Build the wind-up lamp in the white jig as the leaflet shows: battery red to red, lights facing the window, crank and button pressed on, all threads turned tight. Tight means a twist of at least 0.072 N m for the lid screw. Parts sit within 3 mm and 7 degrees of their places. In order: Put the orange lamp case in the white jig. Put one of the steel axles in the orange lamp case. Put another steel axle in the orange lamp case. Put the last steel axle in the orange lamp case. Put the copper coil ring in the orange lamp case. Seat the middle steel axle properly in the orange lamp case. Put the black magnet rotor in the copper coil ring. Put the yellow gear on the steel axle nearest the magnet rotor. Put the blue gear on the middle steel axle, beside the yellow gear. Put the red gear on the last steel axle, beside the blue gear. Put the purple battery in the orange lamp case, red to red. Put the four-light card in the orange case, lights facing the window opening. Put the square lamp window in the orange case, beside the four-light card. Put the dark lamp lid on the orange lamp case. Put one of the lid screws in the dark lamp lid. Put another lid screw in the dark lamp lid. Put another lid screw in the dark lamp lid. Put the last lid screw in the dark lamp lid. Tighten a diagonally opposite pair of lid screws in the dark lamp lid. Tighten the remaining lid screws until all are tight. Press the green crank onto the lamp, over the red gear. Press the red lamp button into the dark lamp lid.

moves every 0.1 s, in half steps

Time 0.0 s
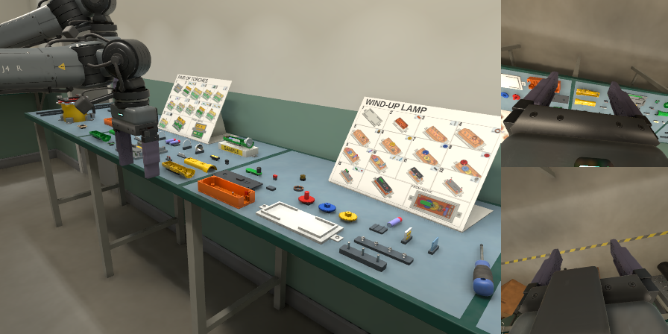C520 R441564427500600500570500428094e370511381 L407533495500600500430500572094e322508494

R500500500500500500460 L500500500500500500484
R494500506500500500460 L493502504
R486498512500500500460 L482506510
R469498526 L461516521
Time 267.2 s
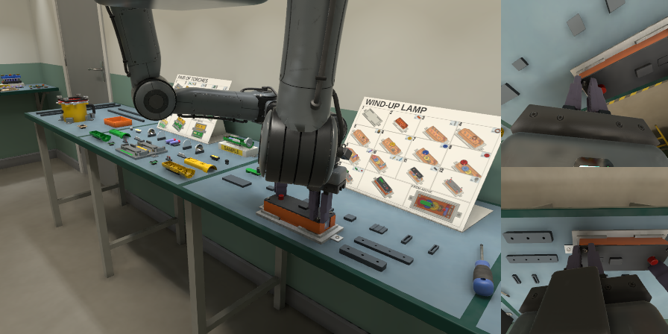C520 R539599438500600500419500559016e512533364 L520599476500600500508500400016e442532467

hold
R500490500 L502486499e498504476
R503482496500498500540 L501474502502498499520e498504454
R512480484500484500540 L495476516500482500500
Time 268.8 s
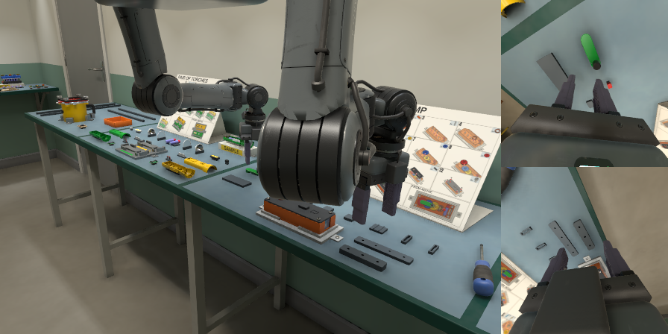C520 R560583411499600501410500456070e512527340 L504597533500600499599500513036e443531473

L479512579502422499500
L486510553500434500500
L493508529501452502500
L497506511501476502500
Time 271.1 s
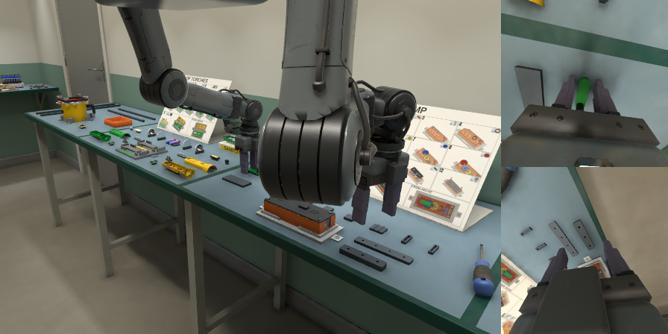C520 R560583411500600500410500456070e512527339 L500610549500600500572500570036e445528483

hold
hold
hold
hold
hold
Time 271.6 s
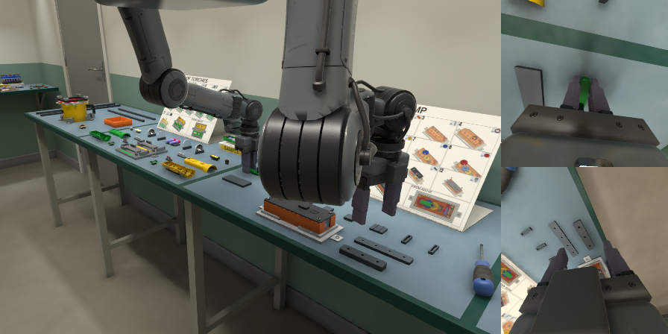C520 R560583411500600500410500456070e512527339 L500610549500600500572500570020e445528483

L500490500
L501480497
L505476484
L509474466
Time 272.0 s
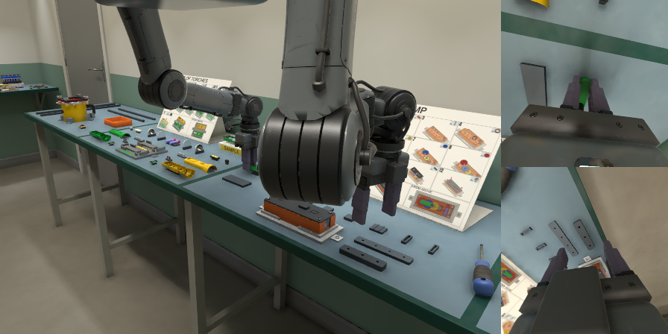C520 R560583411500600500410500456070e512527339 L500607548500600500572500570020e444529481

L515464440
L518458420
L520468412
L520482412
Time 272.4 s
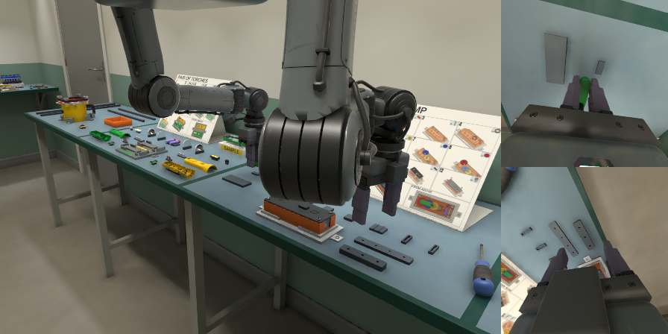C520 R560583411500600500410500456070e512527339 L504599532500600501572499570020e441532469

L521488413
L521492413
L521492413
L521490413
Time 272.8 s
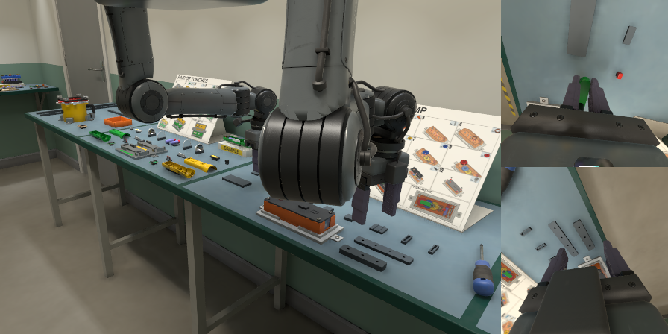C520 R560583411500600500410500456070e512527339 L509596512500600500572500570020e436533460

L521490413
L521492413
L520492412
L521494413
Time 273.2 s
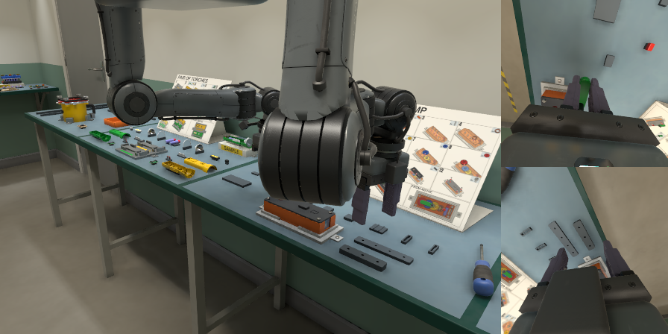C520 R560583411500600500410500456070e512527339 L514594493500600501572500570020e431533456

L521498413
L520500414
L517502422
L517502434
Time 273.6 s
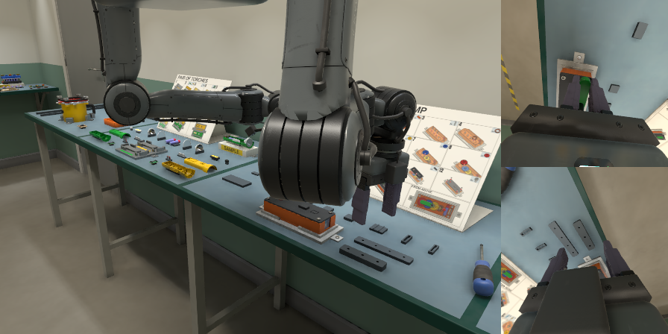C520 R560583411500600500410500456070e512527339 L518594474500600501572500570020e430533457

L512504455
L506506474
hold
L501500497
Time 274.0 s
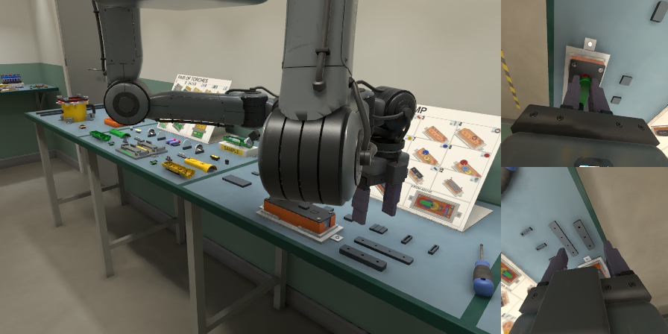C520 R560583411500600500410500456070e512527339 L520595467500600500572500570020e430533457

hold
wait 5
L498502501
L498504501
L500506500
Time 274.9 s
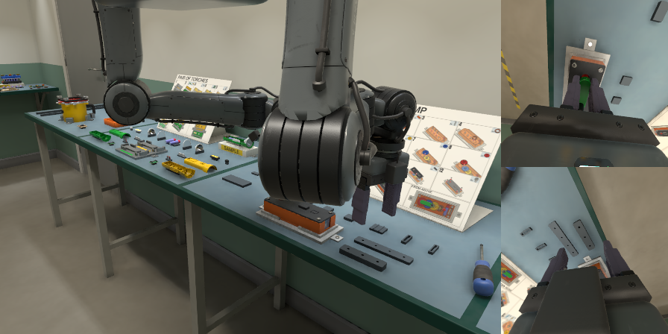C520 R560583411500600500410500456070e512527339 L520595467500600500572500570020e430533457

L500506500
L501504502
L501504502
L500504500
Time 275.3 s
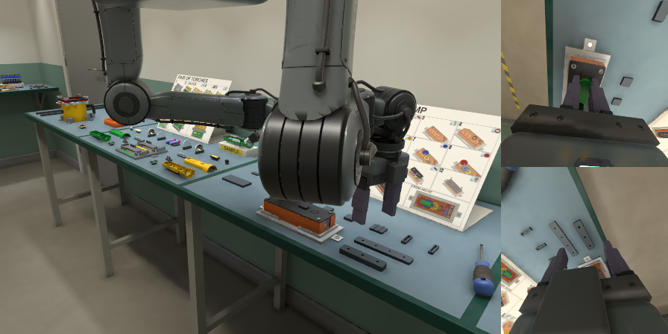C520 R560583411500600500410500456070e512527339 L520596467500600500572500570020e431533457

L500504500
L500504500
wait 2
L500506500
L500510500
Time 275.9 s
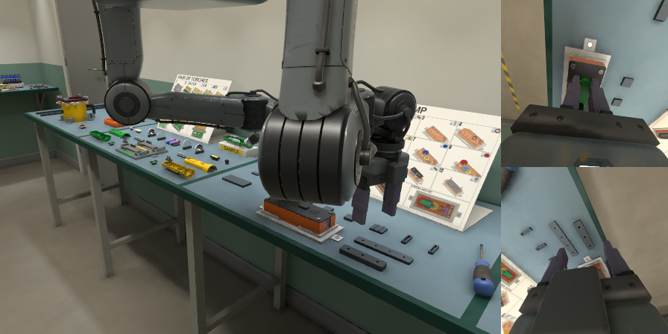C520 R560583411500600500410500456070e512527339 L520597467500600500572500570020e431533457

L499514498
L499516498
hold
hold
L497520499
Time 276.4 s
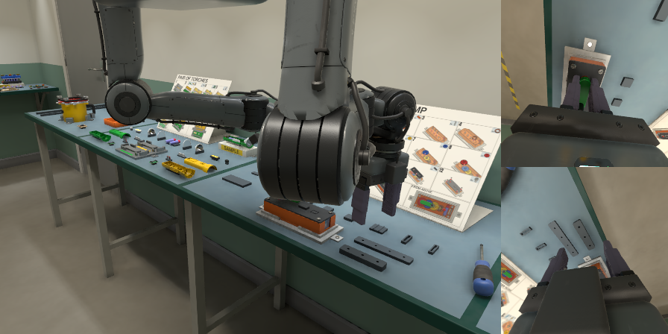C520 R560583411500600501410500456070e512527340 L520597467500600500572500570020e431533458

L497522499
L497524499
hold
hold
L497512499
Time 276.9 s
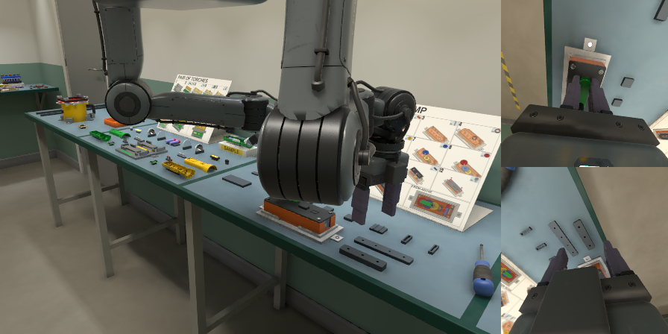C520 R560583411500600501410500456070e512527340 L520598467500600500572500570020e431533457

L499502498499500498500
L503498496492500493500
L504498495486500487510
L503500496490500490500
